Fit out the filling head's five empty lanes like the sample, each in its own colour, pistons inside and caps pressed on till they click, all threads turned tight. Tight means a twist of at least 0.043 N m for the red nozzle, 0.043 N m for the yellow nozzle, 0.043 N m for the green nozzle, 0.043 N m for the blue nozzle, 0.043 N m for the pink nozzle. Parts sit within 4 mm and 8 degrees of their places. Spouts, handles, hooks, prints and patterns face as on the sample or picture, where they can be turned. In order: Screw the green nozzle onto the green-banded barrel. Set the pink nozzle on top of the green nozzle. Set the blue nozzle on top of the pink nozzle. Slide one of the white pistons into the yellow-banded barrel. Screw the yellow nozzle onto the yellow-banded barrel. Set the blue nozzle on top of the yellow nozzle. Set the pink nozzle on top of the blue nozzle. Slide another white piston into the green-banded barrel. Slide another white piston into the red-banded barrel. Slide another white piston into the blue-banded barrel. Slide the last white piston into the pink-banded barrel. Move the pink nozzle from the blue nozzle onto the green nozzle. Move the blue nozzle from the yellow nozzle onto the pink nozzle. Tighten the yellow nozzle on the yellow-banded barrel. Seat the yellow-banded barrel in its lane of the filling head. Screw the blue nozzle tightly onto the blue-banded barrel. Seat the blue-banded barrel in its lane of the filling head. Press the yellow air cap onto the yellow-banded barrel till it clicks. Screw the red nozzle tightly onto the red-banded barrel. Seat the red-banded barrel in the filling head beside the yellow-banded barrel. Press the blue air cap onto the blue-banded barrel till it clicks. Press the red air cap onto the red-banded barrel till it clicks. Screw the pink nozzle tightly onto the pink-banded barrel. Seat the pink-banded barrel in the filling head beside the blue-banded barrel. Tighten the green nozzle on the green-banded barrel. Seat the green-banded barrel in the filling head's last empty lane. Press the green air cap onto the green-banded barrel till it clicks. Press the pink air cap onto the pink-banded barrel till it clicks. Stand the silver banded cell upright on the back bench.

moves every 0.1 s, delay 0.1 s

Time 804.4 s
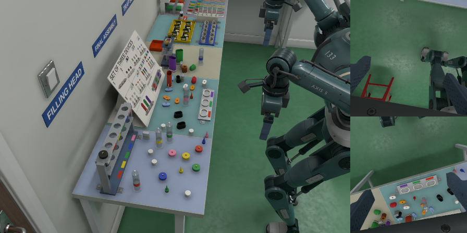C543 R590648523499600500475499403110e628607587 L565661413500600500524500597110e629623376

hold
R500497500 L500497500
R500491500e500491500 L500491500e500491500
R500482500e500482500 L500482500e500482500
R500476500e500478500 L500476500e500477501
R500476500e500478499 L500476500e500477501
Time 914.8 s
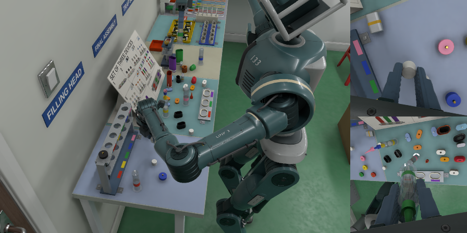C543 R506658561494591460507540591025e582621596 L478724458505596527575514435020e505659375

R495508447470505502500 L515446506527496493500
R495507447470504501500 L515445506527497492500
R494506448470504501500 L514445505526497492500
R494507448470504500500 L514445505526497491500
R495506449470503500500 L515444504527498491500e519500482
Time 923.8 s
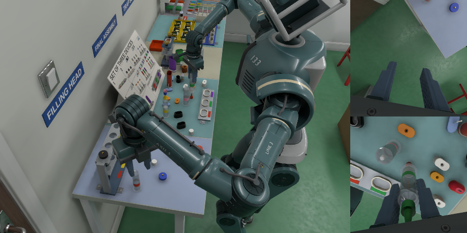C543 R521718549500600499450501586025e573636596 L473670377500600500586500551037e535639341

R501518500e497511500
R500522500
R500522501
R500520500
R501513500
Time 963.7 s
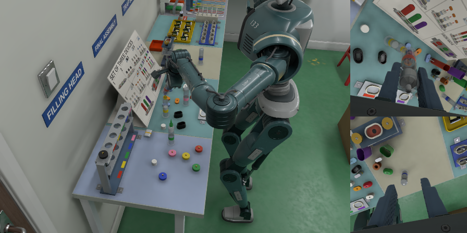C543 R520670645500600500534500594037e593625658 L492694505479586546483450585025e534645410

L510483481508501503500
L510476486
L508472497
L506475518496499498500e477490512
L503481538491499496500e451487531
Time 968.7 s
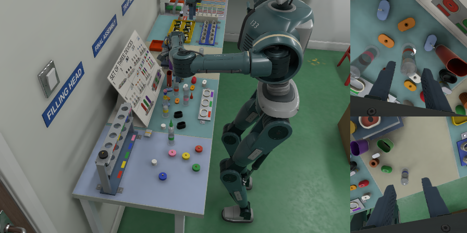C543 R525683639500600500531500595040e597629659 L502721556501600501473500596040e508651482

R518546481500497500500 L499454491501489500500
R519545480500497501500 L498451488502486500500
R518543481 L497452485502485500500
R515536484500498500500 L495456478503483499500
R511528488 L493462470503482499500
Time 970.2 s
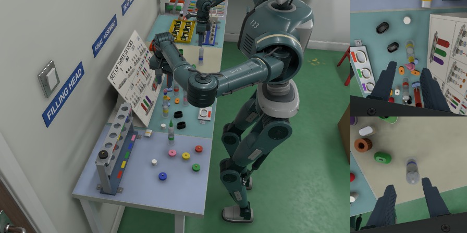C543 R537713627500600500526500597040e601637660 L488695502500599514408494539037e518638428

L496548487503484498500
L497550491502485497500
L497550493502486498500
L497549494503486498500e504519499
L498541494502488498500e503514500
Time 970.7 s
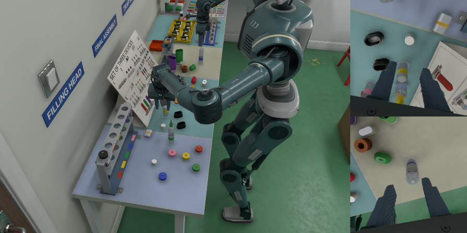C543 R537713627500600500526500597040e601638660 L486722496500598519401498510037e523650422

Re500503501 L498529496502492499500
L499515499501496499500
L500505500
L500500500
hold
L500501500
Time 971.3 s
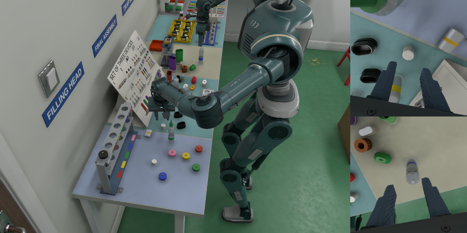C543 R537713627500600500525500597040e601638660 L486733494500598521400500500037e524655423

L501509501
L501518502500500501500
L501521502
L501519501
L500517500
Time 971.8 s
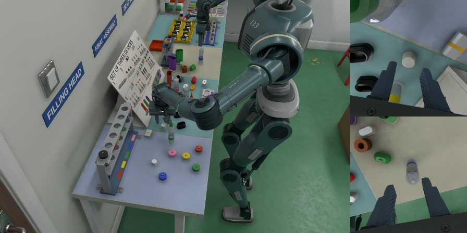C543 R537713627500600500526500597040e601638660 L486740495499598521400499500037e524658424

L500514500500500500476
L500508500
hold
L500500500
hold
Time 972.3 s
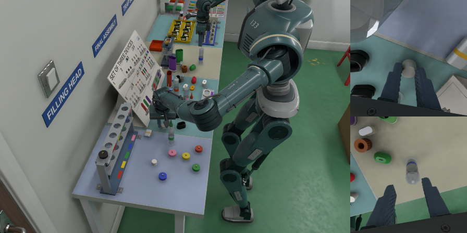C543 R537713627500600500526500597040e601638660 L486745495499598521400499500021e523661425

hold
L500500500500500500492
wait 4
R502510503
R503520505
R503525504
R501525502
R500524500
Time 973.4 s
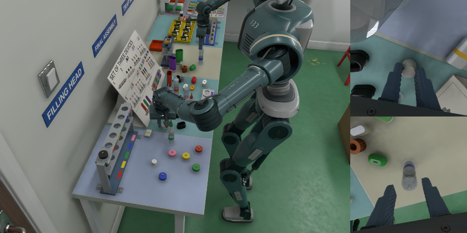C543 R538722628500600500526500597040e600640660 L486745495499598521400499500020e523661425

R500521500501500500475e492506499 Le500500500
R500513500
hold
hold
hold
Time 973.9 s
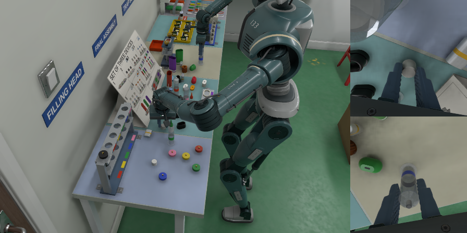C543 R538729628500600501526499597025e597641660 L486745495499598521400499500020e523661425

hold
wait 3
R499488497498500501500 L500487500501501500500
R497476492495499501500 L501471501503504500500e502485491
R492473477486498502500 L502458502509513500500
R487475462476497504500 L503451504514522500500
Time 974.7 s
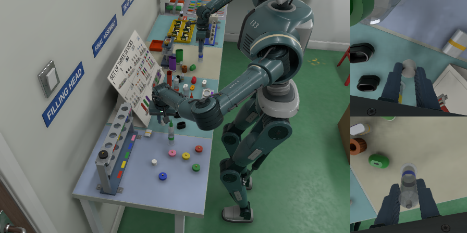C543 R537722625499600494524506597025e600641660 L487737495500597524400499505020e524658423

R484475455471496506500 L503447505518525501500
R483475452470496506500 L503445505520526503500
R483474452470496507500 L504445505521526505500
R482473452469496508500 L503445505521526506500
R483473453469497508500 L503445505522524508500e506492493
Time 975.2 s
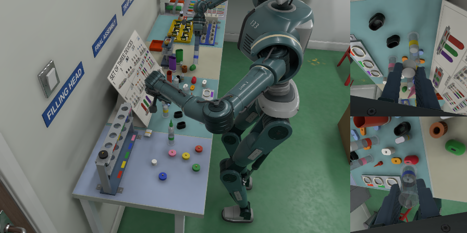C543 R527708600490582443513557581025e599641660 L488707498513583554413484547020e531652414

R483472453469497508500 L503444505523523510500
R483471454469498509500e480506497 L504444505524522511500
R483471455470499509500 L506446508526521512500
R484471456470499509500 L513453519531521516500
R484470457469499509500 L521462530535521520500
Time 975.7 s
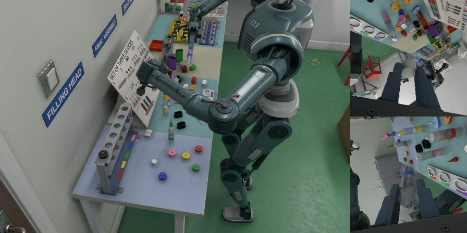C543 R517690572484530406495595531025e587646658 L491674503528552581450436558020e534651411

R484469458470499509500 L526479539534518520500
R485471461471500509500 L527494542529513518500
R488477470477501507500 L523501535523508514500
R492483479484501505500 L517502524516505510500
R496491489491501503500 L509502512508502505500
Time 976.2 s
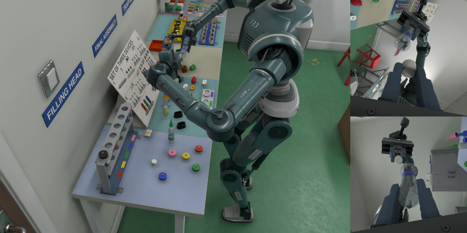C543 R510677555483485403481597488025e576660652 L503669521536519591483405527020e533662415

L503501504
R500500500
L501501500500500500500
hold
L500500500
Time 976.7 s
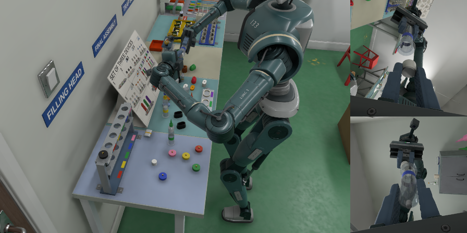C543 R509676553483479404479596483025e574663650 L505669523536516592486404523020e533665416

L499500502
L500505510
L500510518499500500500
L500510519
L500507515e492502509
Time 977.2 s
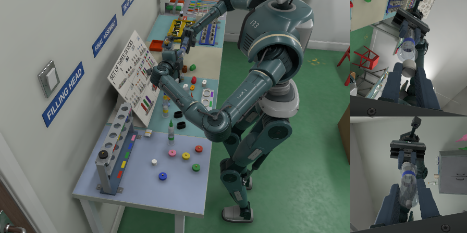C543 R509676553483479404479596483025e574663650 L505672528536517592486404523020e531666419

L501505511
L501502509
L502502509
L501502509
L501501506
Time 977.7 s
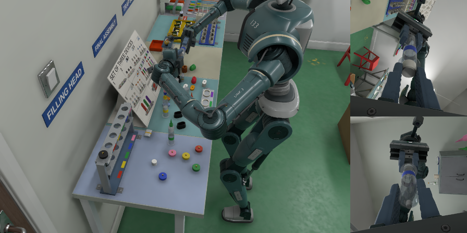C543 R509676554483479404479596483025e575663651 L505674534536517592486404524020e529668422

hold
hold
L501500503
L501501505500500500517
hold
hold
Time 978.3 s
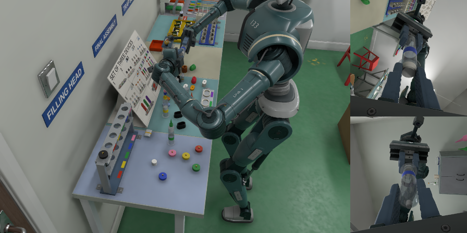C543 R509676554483479404479596483025e575663651 L506674536536517592486404524023e528668424

hold
L500499498
L497496485
R500499500501500501500e498495501 L495494469498500500500
R502497497507501506500 L493496458490498498500
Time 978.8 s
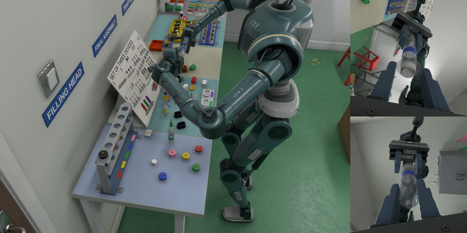C543 R509676553483479404479596483025e575663650 L505674534536517592486404524037e529668422

R505493495514502513500 L491498453480497495500
R508489493521501521500 L490500450474495493500e511464478
R510488492528499527500 L489501448472493493500
R510492492534496532500 L489501446471491494500
R510500493536492535500 L489501446470489495500
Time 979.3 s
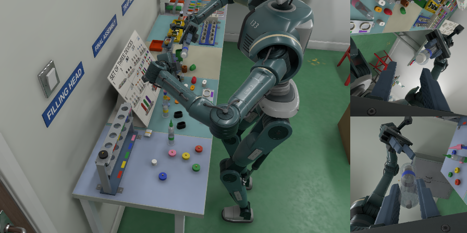C543 R512672550484506401451586513025e575652654 L500672508532546583475420555037e536653410

R508514495536487535500e486453495 L488500446471488496500
R506525498536483533500 L487500446472487496500
R505533500536478530500 L487500445473485498500
R505537501536474528500 L488499445473484500500
R505537502535470524500 L488498445473484501500
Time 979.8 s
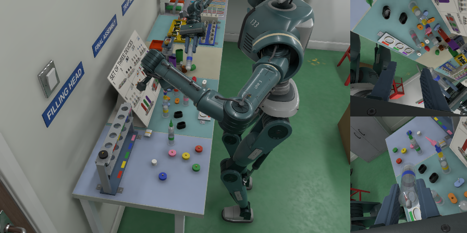C543 R517683548488565425405514527025e563624647 L493672474519584550451464579037e542641404

R505537503534467521500e464466459 L487498445474483502500
R505536503533464517500 L487498445475482503500
R506534503533463512500 L488496446476483505500
R505530503529464507500 L490496456480486505500
R504526503525467504500 L492497467486489504500e505494498
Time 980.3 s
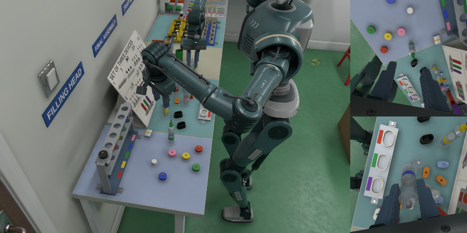C543 R520701549496595469407485466025e546612627 L487671447505599513429494570037e545639402

R504519503519476501500 L496499484493494503500
R503513502513484500500
R502506500506492499500 L500500500499501500500
hold
R500500500
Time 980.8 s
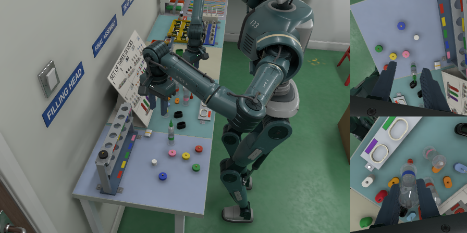C543 R522710550500600500430500429025e536612610 L485670438500600500422500563037e546637401

L500500501
hold
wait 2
L500501501
hold
hold
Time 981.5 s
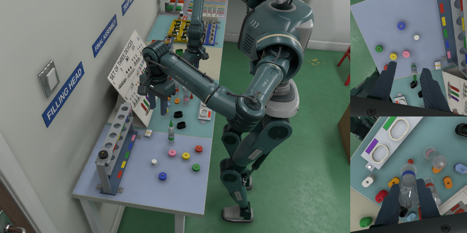C543 R522711550500600499429500429025e536612610 L485670438500600500423500563037e546637402

hold
R499508498500500501500
R497516497e494507491
R498518497e494508491
R499515499
R500513500
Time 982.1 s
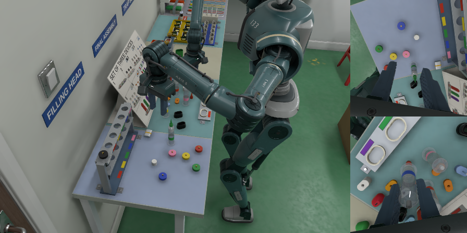C543 R521716549500600500429500429025e534615607 L485670438500600500423500563037e546637402

R500515501
R500519500e495516501
R500522500e494525503
R500522501e495529505
R500520501e497526507
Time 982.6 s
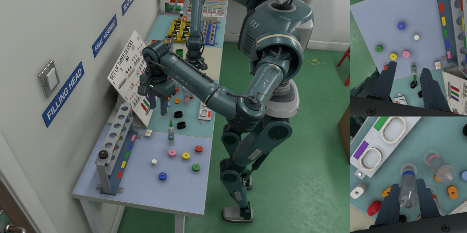C543 R521724549500600500429500429025e532622607 L485670438500600500423500563037e546637402

R500513501e499517506
hold
R499504501
L499500500
R499502501
R499491501
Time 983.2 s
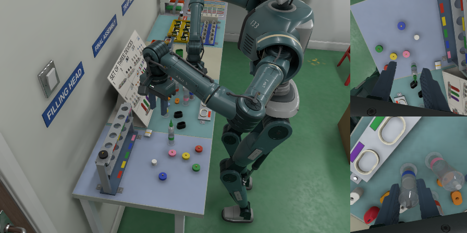C543 R521729549500600499429499429025e531629609 L485670438500600500423500563037e546637402

R499477501500499501500
R500465501501498501500
R500461501503495501500
R499460503510485503500
R497460506517474504500e504465477
